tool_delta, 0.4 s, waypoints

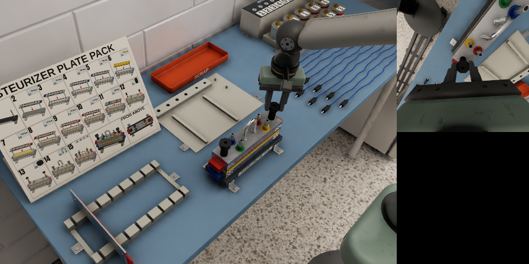R 239 711 765, 0 100 0, -100 0 3, 29. Base. Camera 1724, 3 73 68, 100 -4 0

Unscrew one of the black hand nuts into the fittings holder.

R499499500500500526514 B500500500
